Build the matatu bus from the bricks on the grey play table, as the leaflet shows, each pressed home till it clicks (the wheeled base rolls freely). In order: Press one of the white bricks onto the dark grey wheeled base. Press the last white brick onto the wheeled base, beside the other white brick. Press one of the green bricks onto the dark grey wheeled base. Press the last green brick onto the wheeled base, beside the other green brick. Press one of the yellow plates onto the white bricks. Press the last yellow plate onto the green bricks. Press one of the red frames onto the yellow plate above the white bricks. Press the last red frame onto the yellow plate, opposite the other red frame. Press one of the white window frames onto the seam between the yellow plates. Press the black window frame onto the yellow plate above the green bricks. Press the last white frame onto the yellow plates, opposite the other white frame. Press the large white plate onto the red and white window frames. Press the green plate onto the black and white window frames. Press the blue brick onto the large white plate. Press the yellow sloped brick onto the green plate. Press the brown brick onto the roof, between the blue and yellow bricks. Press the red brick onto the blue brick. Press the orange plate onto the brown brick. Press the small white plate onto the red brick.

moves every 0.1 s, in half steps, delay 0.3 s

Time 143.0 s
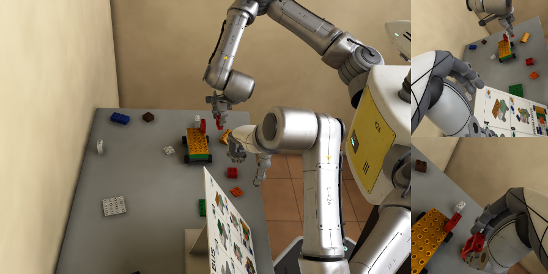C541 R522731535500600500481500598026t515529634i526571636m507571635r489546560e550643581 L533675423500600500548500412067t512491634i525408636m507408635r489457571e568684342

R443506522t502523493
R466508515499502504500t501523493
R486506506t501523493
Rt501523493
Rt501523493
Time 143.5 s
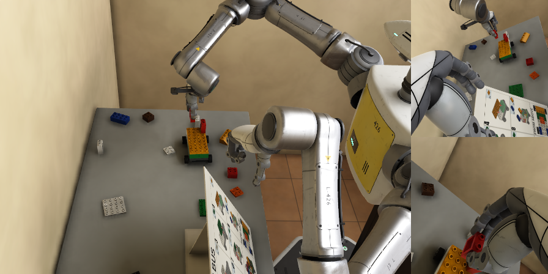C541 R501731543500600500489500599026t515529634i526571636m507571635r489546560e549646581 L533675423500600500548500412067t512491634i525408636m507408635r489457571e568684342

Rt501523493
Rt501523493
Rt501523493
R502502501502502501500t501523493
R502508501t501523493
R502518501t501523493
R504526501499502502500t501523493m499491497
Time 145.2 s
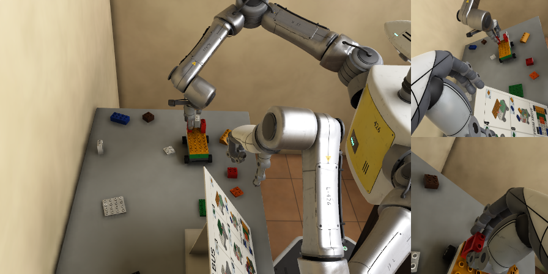C541 R500743544498600501492499600026t515529634i526571636m506571635r489546560e546653579 L533675423500600500548500412067t512491634i525408636m507408635r489457571e568684342

R501500498501498503500t501522493
R503502499t501522493e495498490
Rt500522493
R502500501t500522494
R499500502t500522494
Rt500522493
R502500501t500523493
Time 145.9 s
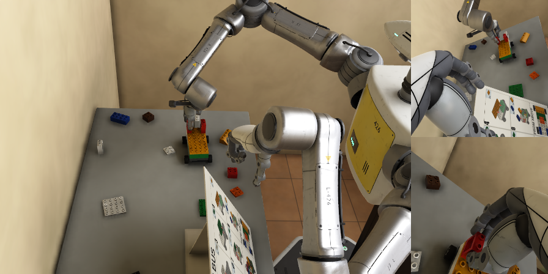C541 R500744543497600501491498600026t515529634i526571636m506571635r489546560e546652578 L533675423500600500548500412067t512491634i525408636m507408635r489457571e567684342

R504502501t500523493
R502506501t500522493
R502508501t500522493
R502512501t500522493
R502510501t500522493
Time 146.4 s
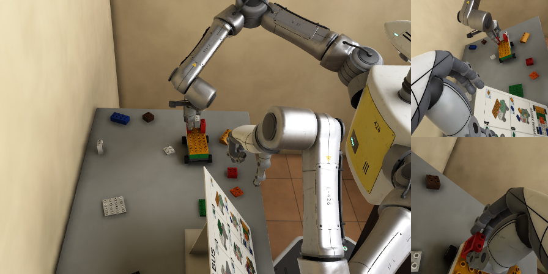C541 R500744543497600501491498600026t515529634i526571636m506571635r489546560e546652578 L533675423500600500548500412067t512491634i525408636m507408635r489457571e567684342

Rt500522493
R501506503t500522493
R501500503t500522493
R501498503t500522493
Rt500522493
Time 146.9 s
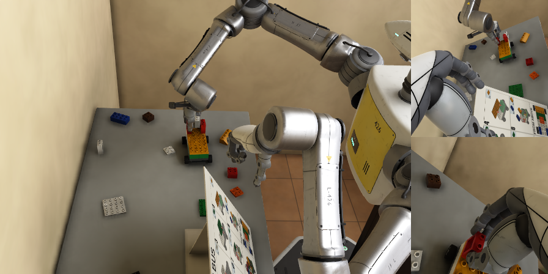C541 R500745543497600501491498600026t515529634i526571635m506571635r489546560e545653578 L533675423500600500548500412067t512491634i525408636m507408635r489457571e567684342

Rt500522493
Rt500522493
Rt499522494
Rt499511497i499494498m500496498
Rt500500499i500499500m500499500
Rt500499500i500501500m500501500
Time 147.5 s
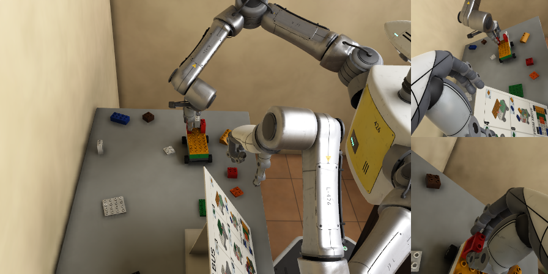C541 R500745543497600501491498600026t515529634i526571635m506571635r489546560e545653578 L533675423500600500548500412067t512491634i525408636m507408635r489457571e567684342

hold
Rt500501500i500501500m500501500
Rt500500499i500501500m500502500
Rt499496500i500506500m500505500r500500501
Rt499492500i500510500m500508500r500498505
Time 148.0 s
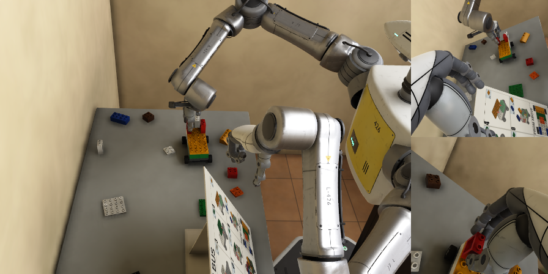C541 R500745543497600501491498600030t515526634i526572636m506572635r489546560e545653578 L533675423500600500548500412067t512491634i525408636m507408635r489457571e567684342

Rt499494501i500507500r500499506
Rt500497500r500499506
Rr500499506
Rt500501500r500499505
R502488501
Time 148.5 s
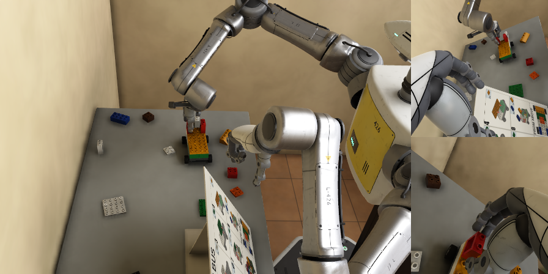C541 R500745543497600501491498600044t514520634i526581636m506580635r489545564e545653578 L533675423500600500548500412067t512491634i525408636m507408635r489457571e567684342

R502468501
R503454499
R504452499
R502462501
hold
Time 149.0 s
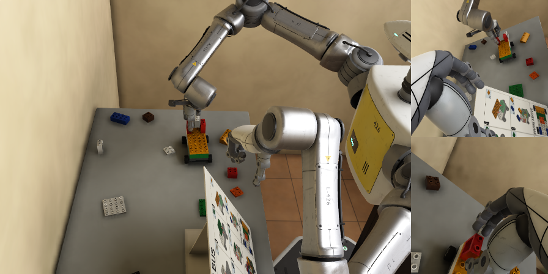C541 R499742543497600501491498600044t514521634i526581636m506581635r489544571e546651579 L533675423500600500548500412067t512491634i525408636m507408635r489457571e567684342

R502496501
hold
hold
hold
R503498505500494500500t500501500i500497500m500499500
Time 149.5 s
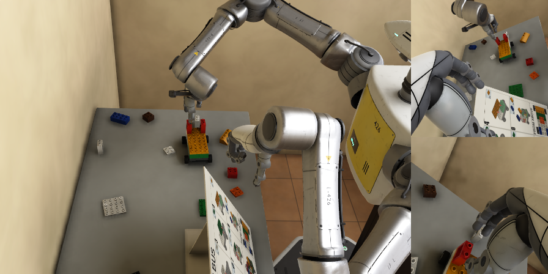C541 R500735543497600501491498600044t514521634i526581636m506581635r489544571e548648580 L533675423500600500548500412067t512491634i525408636m507408635r489457571e568684342

R503498509501486498500i500499500m500501500
R507498519501478498500t501509499i499495499m500496499r500500499
R511500526500472500500t500501500i500498500m500499500r500500501
R511500531500466500500t500501500m500500501
R511500531500464500500t500510498i500494499m500496499r500500499
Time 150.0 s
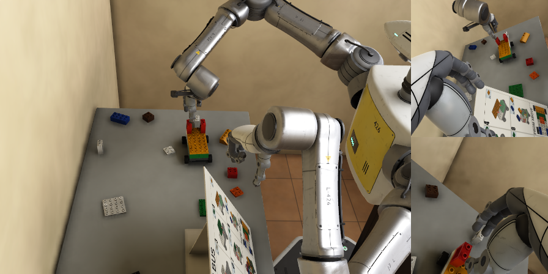C541 R500735545498600501484498599042t514521634i526579636m506581635r489544571e549647581 L533675423500600500548500412067t512491634i525408636m507408635r489457571e567684342

R511498531501464498500t500500501i500501500m500499500r500499500
R511498533501464498500t500502500i500499500m500498500
R511500533500462500500t499494501i500503501r500500501
R511500533500462500500
R511500531500464500500e545492537
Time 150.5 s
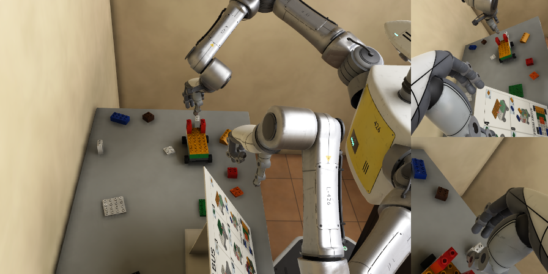C541 R502735553498600501454498589032t515528634i525575635m506577634r489543571e558645591 L533675423500600500548500412067t512491634i525408636m507408635r489457571e568684342

R509500530500464500500
R510502528500464500500
R509508524500464500500
R507516519500464500500
R506522514500464500500
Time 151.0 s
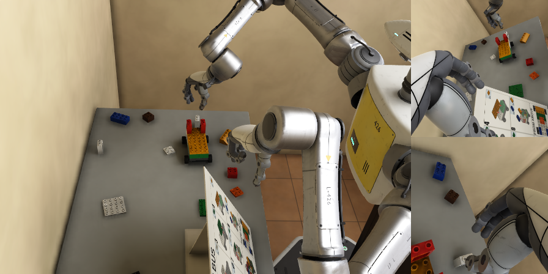C541 R505736561499600501426499567037t514524634i525577636m506577635r489544571e571643603 L533675423500600500548500412067t512491634i525408636m507408635r489457571e568684342

R505526510498464499500
R504528508498464499500
R504530508500464500500
R504528508500464500500
R504528508498466499500
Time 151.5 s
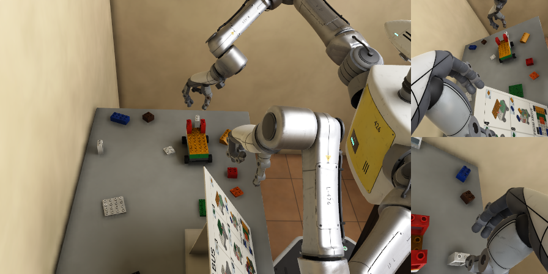C541 R506742565500600500407500538037t514524634i525577636m506577635r489544571e581646610 L533675423500600500548500412067t512491634i525408636m507408635r489457571e568684342

R505528506498470499500
R503524503500480500500
R503516503500488500500
R502508501
hold
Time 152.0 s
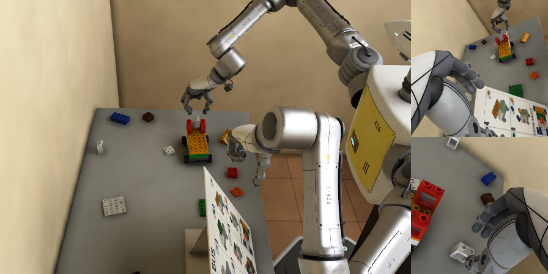C541 R507750567500600500400500507037t514524634i525577636m506577635r489544571e585649614 L533675424500600500548500412067t512491634i525408636m507408635r489457571e567684342

hold
hold
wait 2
R503496497e495494496
Re495494496
hold
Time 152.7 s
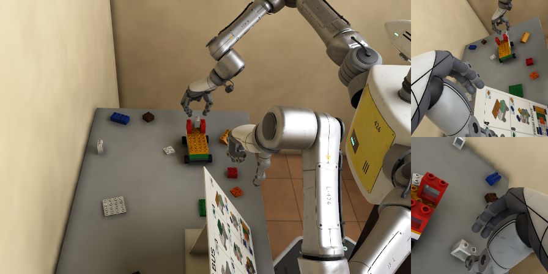C541 R507752568500600500400500504037t514524634i525577636m506577635r489544571e585650614 L533675424500600500548500412067t512491634i525408636m507408635r489457571e567684342

hold
R503512497499500502500t500502500i500497500m500499500
R503524497t501506500i500494499m500496500
R503526497i500494499m500496500
R503518499t501505500i500494500m500496500
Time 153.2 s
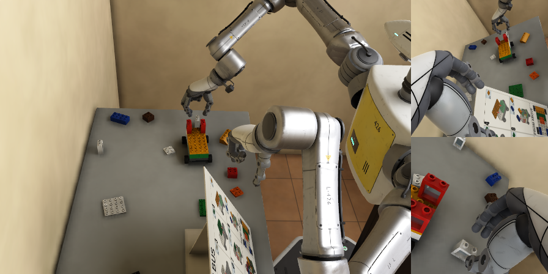C541 R507752567500600500400500504037t514524634i525577636m506577635r489544571e584649613 L533675423500600500548500412067t512491634i525408636m507408635r489457571e567684342

R503510499t501504500m500496500
Rt501504500i500496500m500496500
Ri500495500m500496500
R500498500t501504500i500495500m500496500
Rt501504500i500495500m500496500
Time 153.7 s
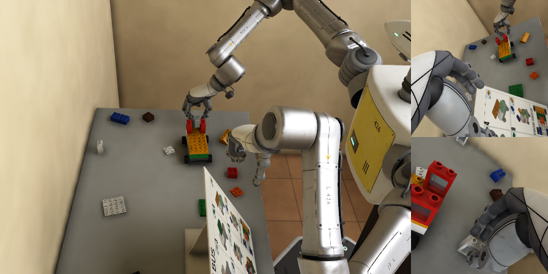C541 R507757567500600500400500504022t515531634i525569636m506571635r489544571e582652613 L533675424500600500548500412067t512491634i525408636m507408635r489457571e567684342

Ri500494500m500495500
R503498499t500499500i500499500m500495500
Rm500495500
Rt501510497i499495498m500498498r500500499
Rt502521494i498490497m500495497r500500497
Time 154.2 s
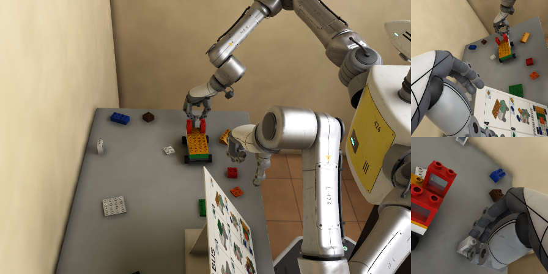C541 R507757567500600500400500504013t516535635i526563636m506565635r489544571e582652613 L533675423500600500548500412067t512491634i525408636m507408635r489457571e567684342

Rt503527490i498487495m500492495
Rt503525491i497486495r500500497
Rt502524491m499490495r500500497
R503488499t502523491r500500497
R503472499t502524491r500500497
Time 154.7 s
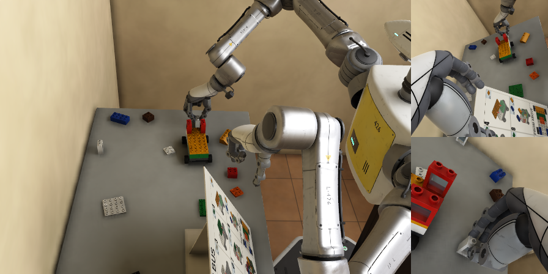C541 R507757567500600500400500504010t516537634i526562636m507564635r489544569e582652613 L533675423500600500548500412067t512491634i525408636m507408635r489457571e567684342

R503446497t502524491r500501497
R504426493500498500500t502523491i498485494r500501497
R505410485500496500500t502523491m500491496r500501497e530466503
R505406478500494500500t502523491r500501497e527464500
R509420459498492499500t502524491
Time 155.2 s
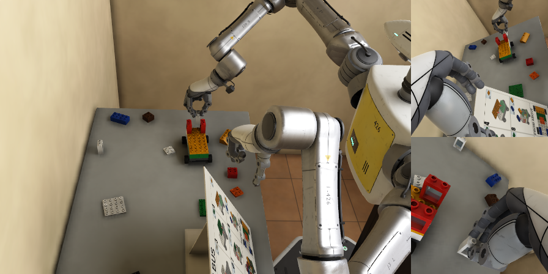C541 R507751567500600500400500504010t516537634i525563636m506564634r489544565e585649614 L533675424500600500548500412067t512491634i525408636m507408635r489457571e567684342

R511442438498492499500t502524491i496486495r500501499
R514468416500494500500t502524491r500501499
R516488400500494500500t502524491
R516500400499494502500t502524491
R517504411499494502500t502524491
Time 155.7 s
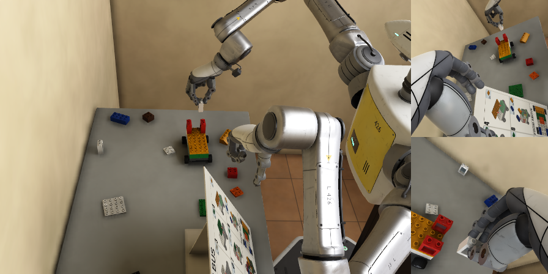C541 R509729556499600499400499498010t516537634i526562636m507564635r489546561e590642614 L533675424500600500548500412067t512491634i525408636m507408635r489457571e567684342

R513506437498496499500t502523491e450492466
R509506463498496499500t502523491
R505502485t502524491
Rt502523491
Rt502523491i497485494
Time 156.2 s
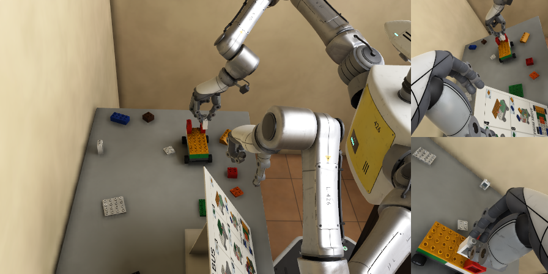C541 R512730534499600499400499494010t516537634i525562636m507564635r489546560e576639605 L533675423500600500548500412067t512491634i525408636m507408635r489457571e567684342

Rt502523491
Rt502523491
Rt502523491i498485494
Rt502523491
R502500501t502523491
Rt502524491
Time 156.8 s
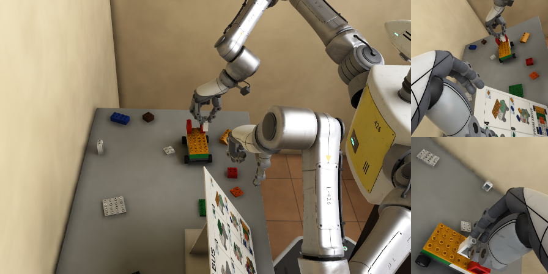C541 R512730532499600499400499493010t516537634i525562636m507564635r489546560e574639604 L533675423500600500548500412067t512491634i525408636m507408635r489457571e568684342

Rt502524491
Rt502524491
Rt502524491
R502498501499504502500t502524491
R504500501495508503500t502524491
R504504501495506503500t502524491
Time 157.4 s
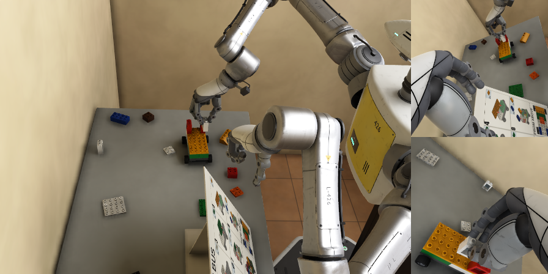C541 R512731533499600499400499493010t516537634i527562636m507564635r489546560e574639604 L533675423500600500548500412067t512491634i525408636m507408635r489457571e568684342

R504508501t502524491
R503516499t502524491
R503524499t503524491
R503530499t503524491
R502532501t503524491
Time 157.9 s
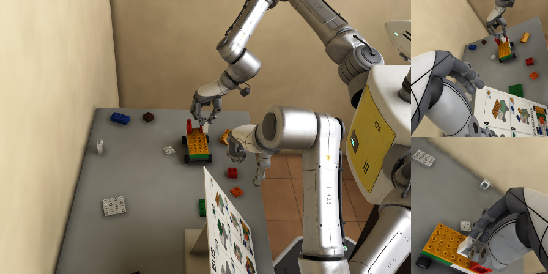C541 R513732533497600496400497497010t516537634i527562636m507564635r489546560e574640604 L533675423500600500548500412067t512491634i525408636m507408635r489457571e568684342

R502528501t503524491
R503520499t503524491
R503510499t503524491
Rt503524492m499491497
Rt503524492
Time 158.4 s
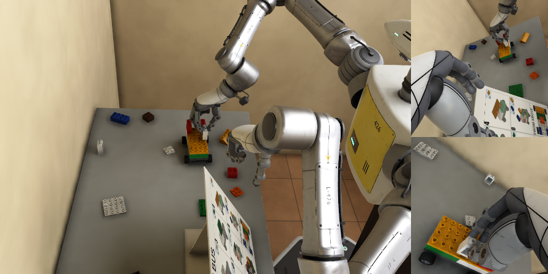C541 R513740533497600496400497496010t516537634i527562636m507564635r489546560e571644603 L533675423500600500548500412067t512491634i525408636m507408635r489457571e568684342

R502498501t503524491
Rt503524491m499491496
R502500501t503524491
R502502501500502500500t503524491
R502502501t503524491
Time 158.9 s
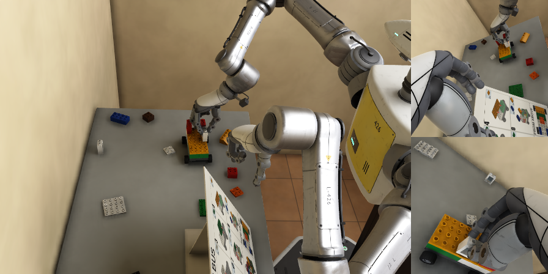C541 R513741533497600496400497496010t516537634i527562636m507564635r489546560e570645603 L533675423500600500548500412067t512491634i525408636m507408635r489457571e568684342

R504502501t503524491
Rt503524491
R500500500t503524491i496485494
R498500499t503524491
Rt503524491
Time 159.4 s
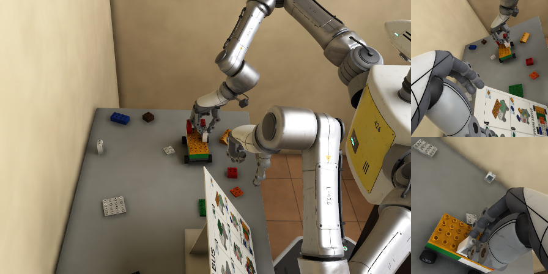C541 R513742533497600496400497497010t516537634i527562636m506564635r489546560e570645603 L533675423500600500548500412067t512491634i525408636m507408635r489457571e568684342

R503502499t503524491
R503506499t503524491
R502508501t503524491
R502512501t503524491
R502510501t503524491
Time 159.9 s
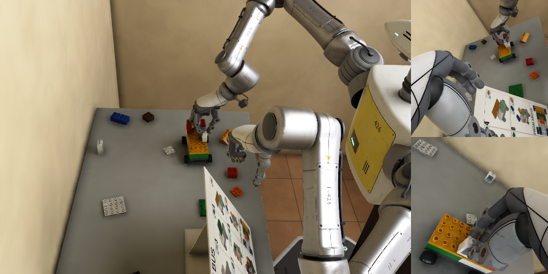C541 R513742533497600496400497497010t516537634i526562636m506564635r489546560e570646603 L533675423500600500548500412067t512491634i525408636m507408635r489457571e568684342

Rt503524491
R502506501t503524491
R502500501t503524491
Rt503524491
R502500501t503524491
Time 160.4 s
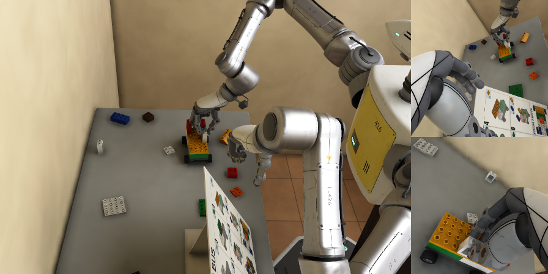C541 R513743533497600496400497497010t516536634i526562636m506564635r489546560e569646603 L533675423500600500548500412067t512491634i525408636m507408635r489457571e568684342

Rt503524491
Rt503524491
Rt503524491
Rt501512496i499492497m500496498
Rt500499500i500499500m500499500
Ri500501500m500501500
hold
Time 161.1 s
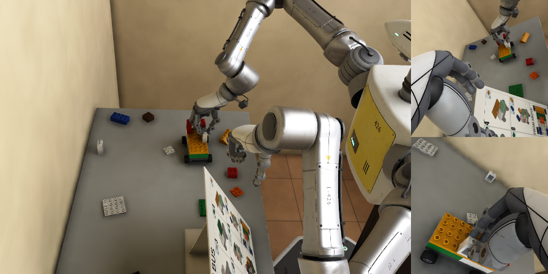C541 R513743533497600496400497497010t516536634i526562636m506564635r489546560e569646603 L533675423500600500548500412067t512491634i525408636m507408635r489457571e567684342

Rt500500499i500501500m500501500
Ri500501500m500501500
Rt499496500i499505500m500505500r500500501
Rt499495500i499508499m500506500r500498505
Rt499496500i500506499r500497507
Rt500499500m500501500r500497507
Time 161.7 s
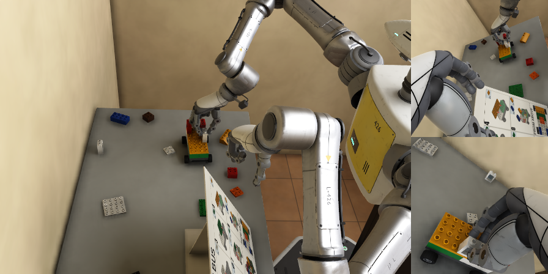C541 R513743533497600496400497497015t516534634i526564636m506566635r489546560e569646603 L533675423500600500548500412067t512491634i525408636m507408635r489457571e568684342

R502490501t500501500r500499506
R502474501r500500504
R502462501e513476500
R502460501
R503468499r500500501
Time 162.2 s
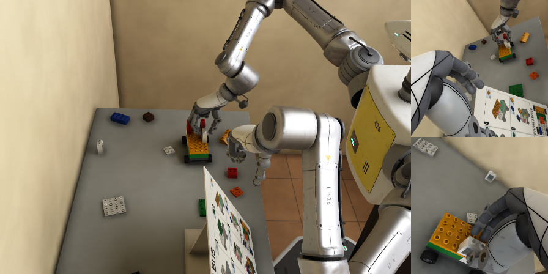C541 R513742533497600496400497497025t515530634i526571635m506571635r489543568e570646603 L533675423500600500548500412067t512491634i525408636m507408635r489457571e568684342

hold
hold
hold
Rt500503500i500504501m501501500
Rt503516499i502526501m501514504r500499507
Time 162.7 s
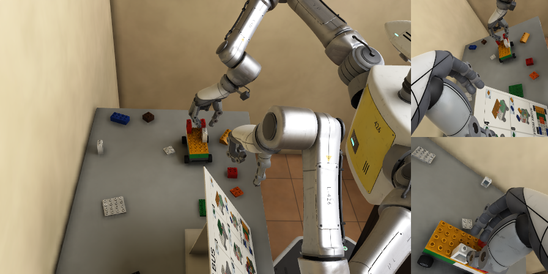C541 R513735533497600496400497497024t515531634i526571635m506570635r489543571e573641604 L533675423500600500548500412067t512491634i525408636m507408635r489457571e567684342

Rt508544490i503556491m501549503r498509536
Rt513563474i503567478m499569493r495553557
Rt513558467i501556470m497574474r492601535
Rt508534475i500529479m497545476r493599501
Rt503511490i500512489r498560479
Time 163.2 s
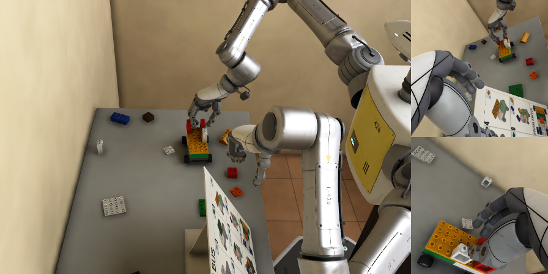C541 R513735533497600496400497497029t518547633i528597636m507588640r489542583e573641604 L533675423500600500548500412067t512491634i525408636m507408635r489457571e567684342

Ri500502498m500503497
Rt499497503i501494507m500472517r501494505
Rt499493501i502482515m500414514r503447521
Rt498489498i503476518m501388472r506399496
Rt498488498i502477515m501417436r507404451
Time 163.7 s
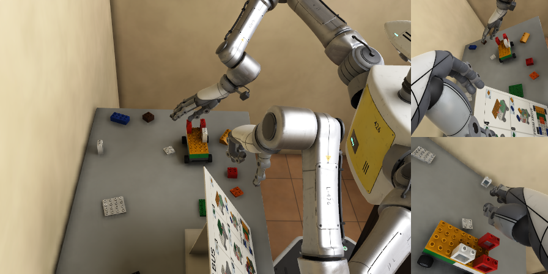C541 R513735533497600496400497497038t530602604i529652607m505660616r481651611e573641604 L533675423500600500548500412067t512491634i525408636m507408635r489457571e567684342

Rt498488501i500484509r510445437
Rt499495499r504488456
Rt500498499i499495502r499499487
Rt500499499r499501494
R504494501500498500500m500500497 L502490501t499503500i500496500m500496500
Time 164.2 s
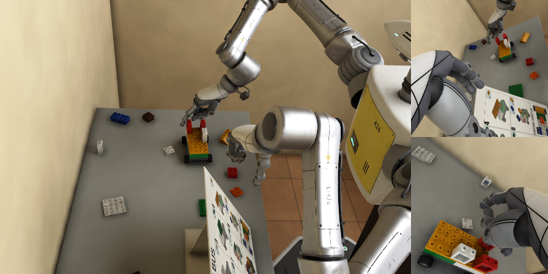C541 R513735533497600496400497497000t528589603i532624629m506543577r491540580e573641604 L533675423500600500548500412067t512491634i525408636m507408635r489457571e567684342

R505486504t500498501 L502474501t499507500i500493500m500493500
R514482515501492503500t500499500r500500499 L502452501t499507500i500492500m500493500
R528482532501484504500 L502426501m500495500
R540486546502476507500 L499412502501500503500e496418505
R549494557501468509500 L494408505503500505500m500499500e498422506
